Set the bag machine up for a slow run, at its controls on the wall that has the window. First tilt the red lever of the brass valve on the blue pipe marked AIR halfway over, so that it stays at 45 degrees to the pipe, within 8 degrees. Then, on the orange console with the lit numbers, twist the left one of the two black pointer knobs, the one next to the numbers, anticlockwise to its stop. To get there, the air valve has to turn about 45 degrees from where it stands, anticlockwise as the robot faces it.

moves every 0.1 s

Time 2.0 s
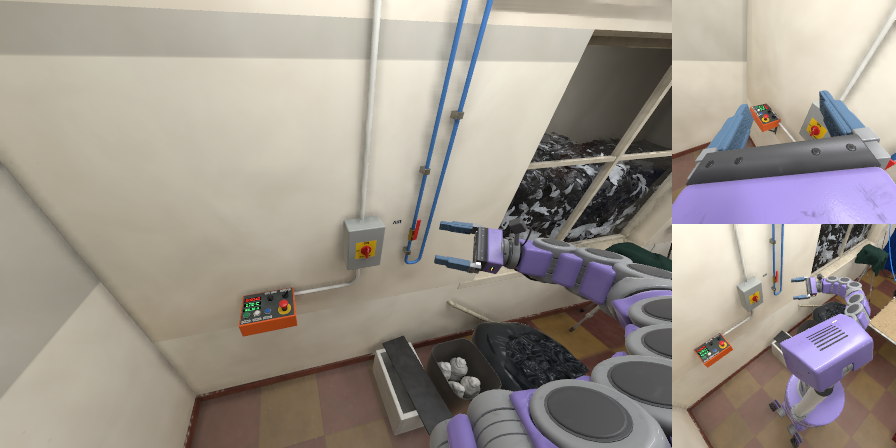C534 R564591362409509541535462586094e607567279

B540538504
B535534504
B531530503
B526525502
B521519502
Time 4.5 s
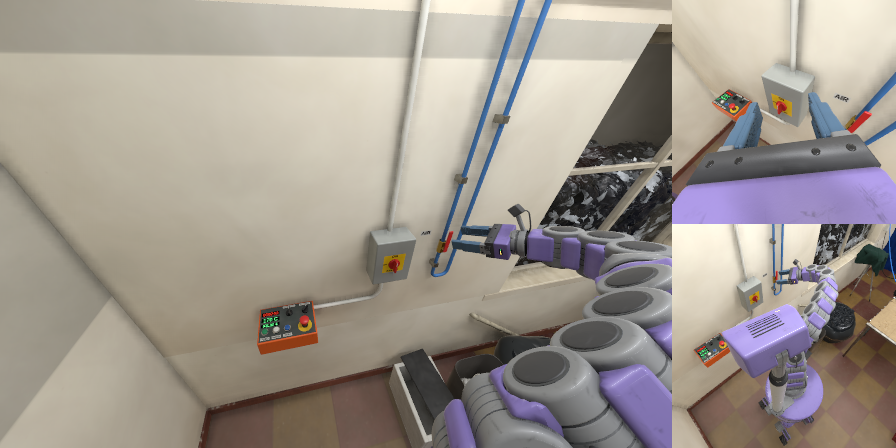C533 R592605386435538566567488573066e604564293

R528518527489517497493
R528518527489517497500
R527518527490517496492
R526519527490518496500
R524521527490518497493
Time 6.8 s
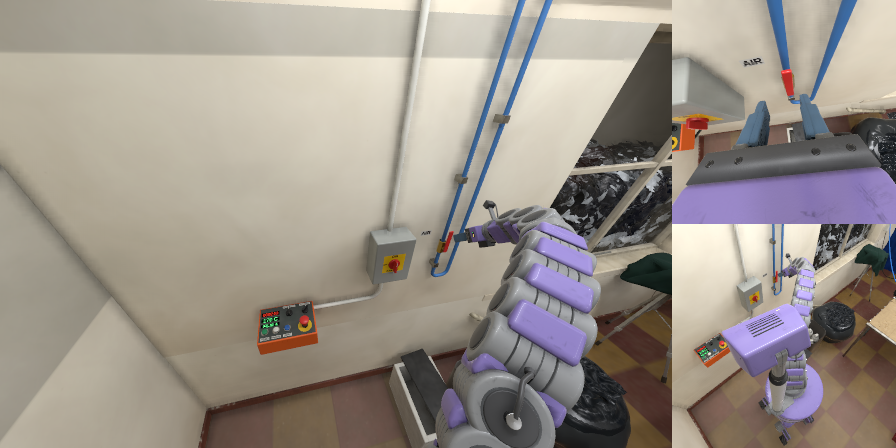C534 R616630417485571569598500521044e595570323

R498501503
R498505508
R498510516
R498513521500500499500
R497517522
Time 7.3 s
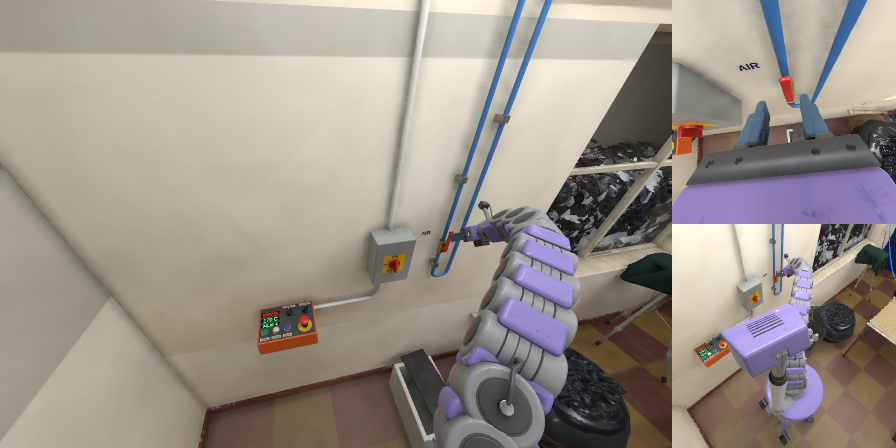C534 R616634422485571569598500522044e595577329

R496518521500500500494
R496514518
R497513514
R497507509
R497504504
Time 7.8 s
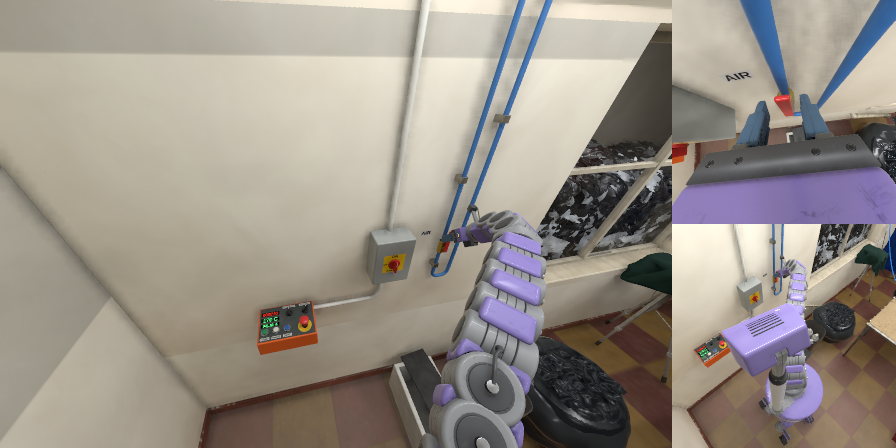C534 R615643432485572568598500522044e595588337

R498501500501500500494
R499499499500500500494
hold
R499499499500500500494
hold
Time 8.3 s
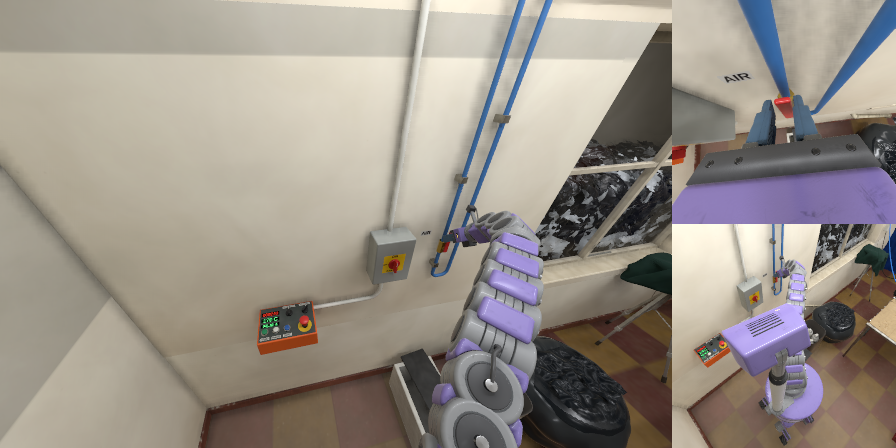C534 R614644433485571568598500522026e594589338

R499498498500500499494
hold
R498498498500500500494
hold
R498498498501500500494
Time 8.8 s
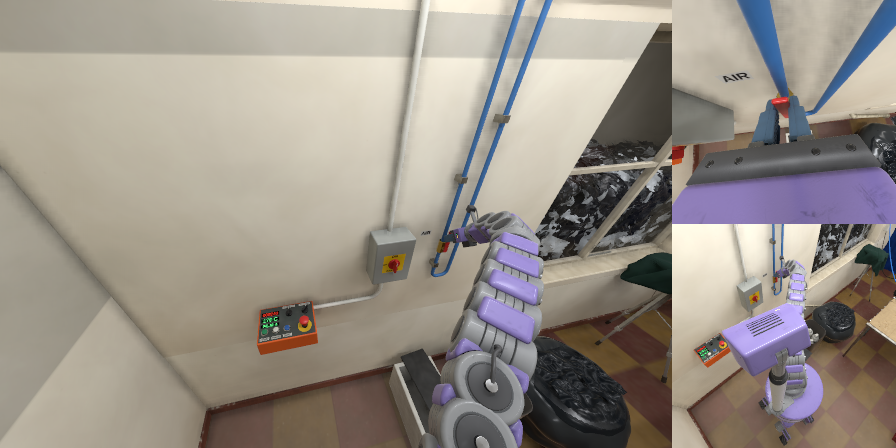C534 R615644433485572568598499522018e594588338

hold
R498498498500500501494
hold
hold
R496498498501500498500
R494498498501500494500
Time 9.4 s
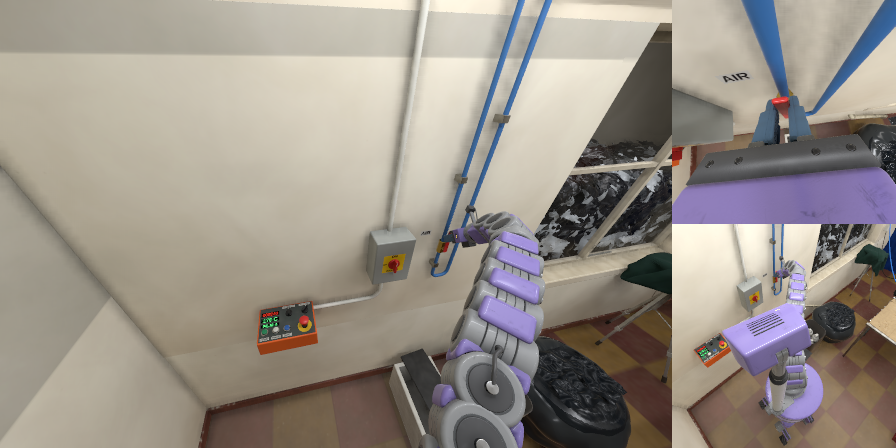C534 R614644433487571569598498521018e593587337

R491498497502499488500
R489499497503499485500
R488499496504499483500
R488500496503499482500
R488501496503499482500
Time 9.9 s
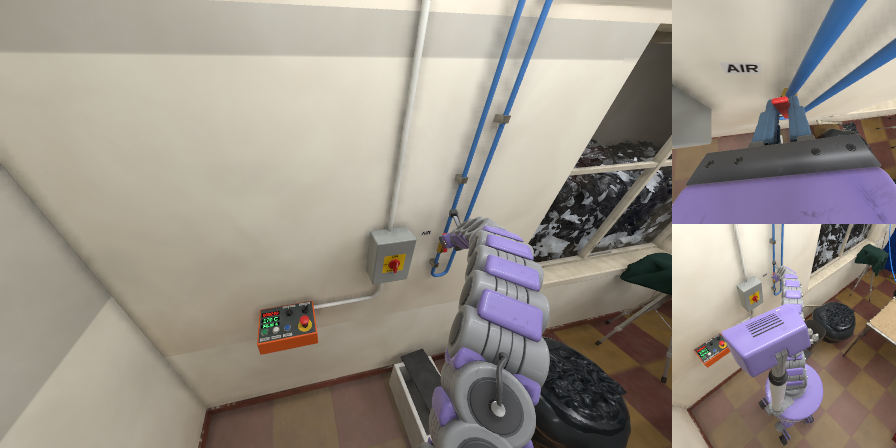C534 R610645432510566574592465519018e582578335

R488501496503498483500
R489501497503498484500
R489502497503498484500
R490503497504499484500
R491503497503499485500
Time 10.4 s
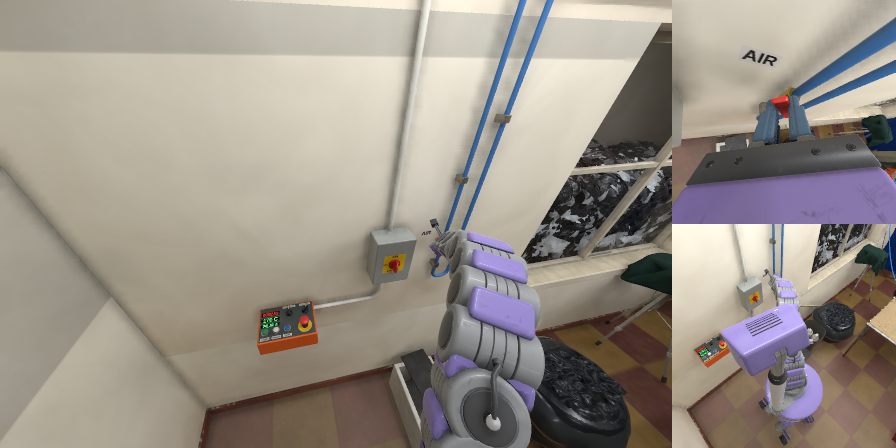C534 R606648430531554578575436516018e571577333

R492502498502498489500
R495500498501498494500
R496499498501499497500
hold
hold
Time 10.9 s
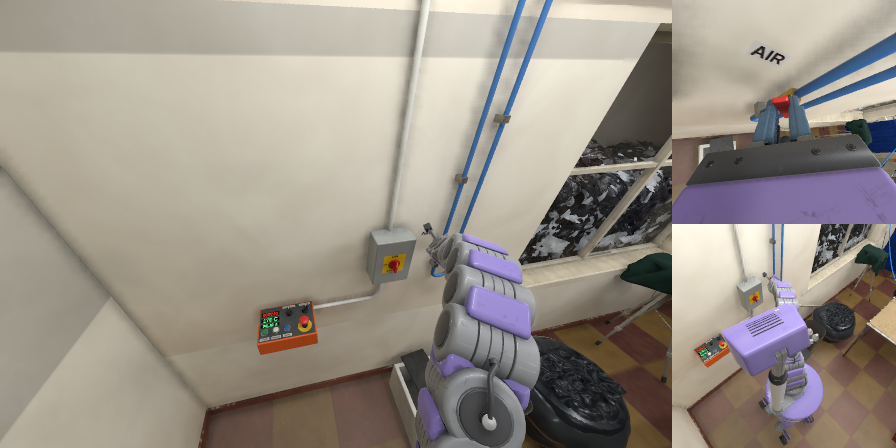C534 R604649430534550579569429515018e568579334

R497498499500499499518
hold
hold
hold
R499498498
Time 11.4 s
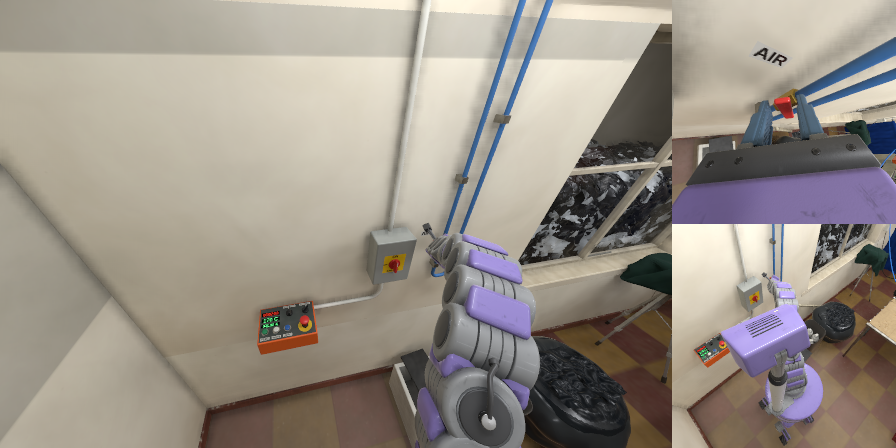C534 R604649431534550580568429516036e568579334

R499497492
R497496484500500501500
R492495470500500502500
R485496458499500504500
R473499455498500506500
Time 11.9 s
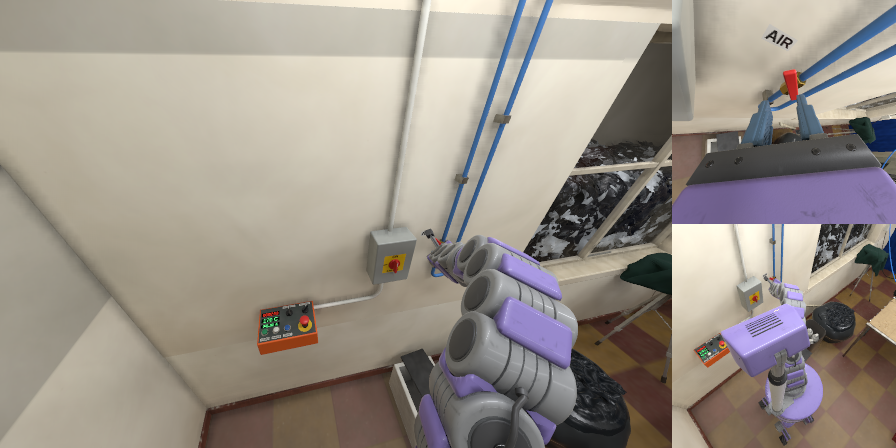C534 R600647419532551580570431516036e571574324

R465505457497500507500
R460508464497500507500
R456511469497500506500
R452514473497500506500
R451515476497500507500
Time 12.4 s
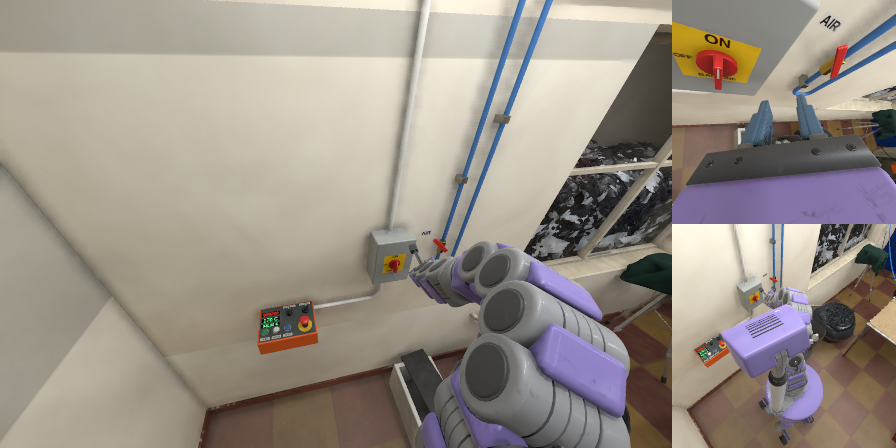C534 R576654399525559577579441519036e566569313

R450515479497500507500
R449515481497501507500
R449516484497501507500e474503505
R448517485497500507500e474505507
R447518486497500507500e474507508
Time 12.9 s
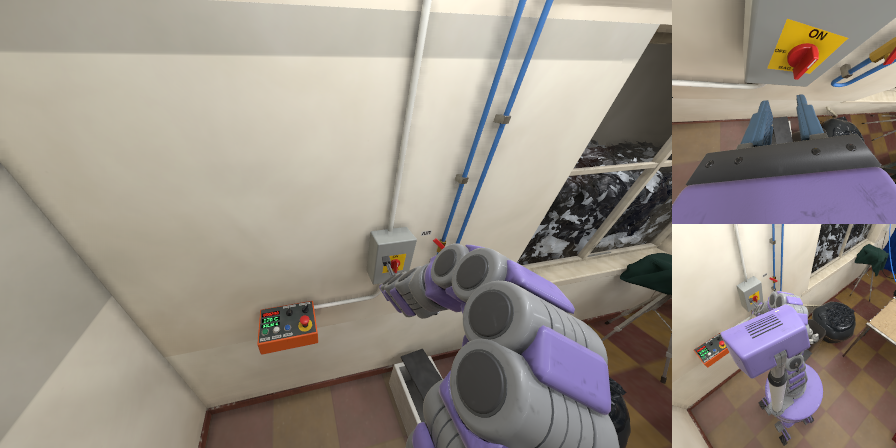C534 R548663390517565574586453521036e554571313

R447517487497500507500e474509509
R448516489497500506500e474510510
R447516490497500507500e473511511
R447517492498500507500e472513512
R447517493498501507500
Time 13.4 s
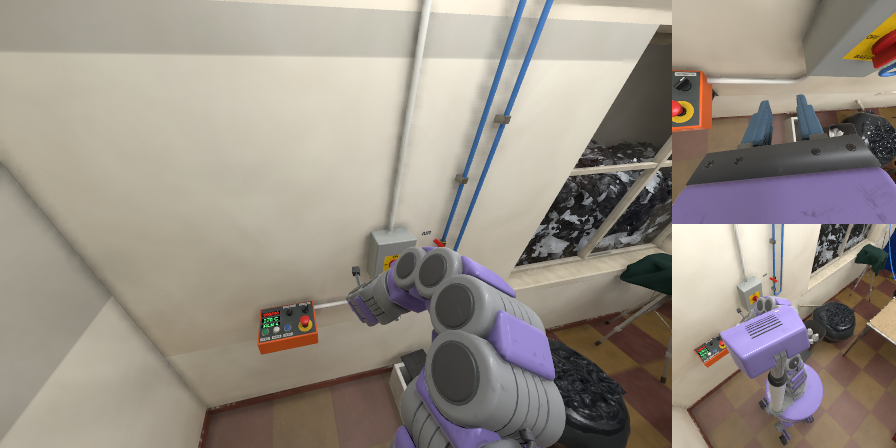C534 R520673385509571570591465523036e539576318

R448516493497501507500
R447516493497500507500
R447517494497500507500
R447518494497500507500e463515510
R448518495497500507500
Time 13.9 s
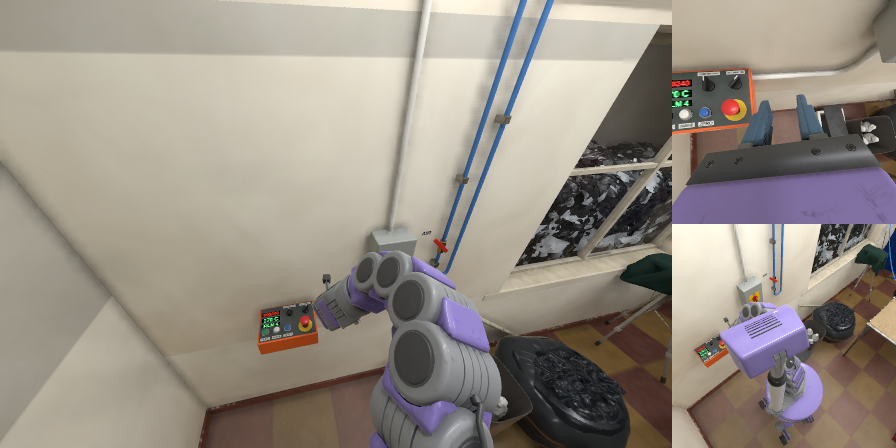C534 R492683382502576565595478523036e522584324

R447517498497500507500
R447518499497500507500
R449519499497501507500
R450518502497501507500
R451519505497500507500
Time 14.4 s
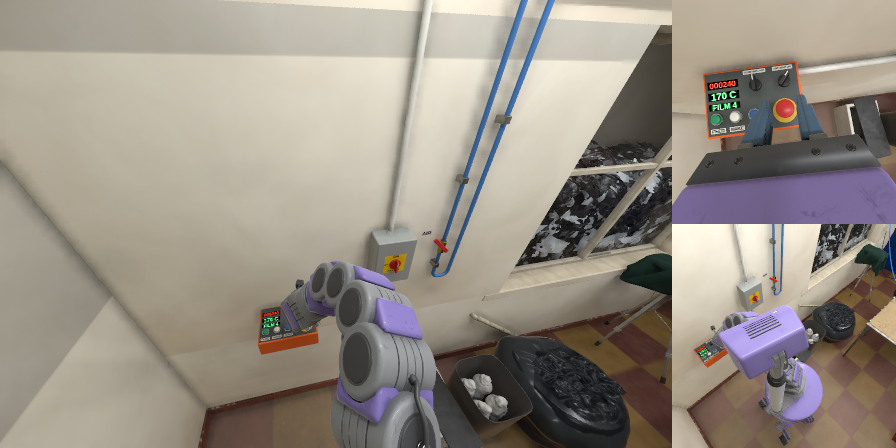C534 R464694383494580560597491522036e500593327

R456521508497500506500
R465519512498500506500
R477516511498500505500
R489509509499500504500
R498503505
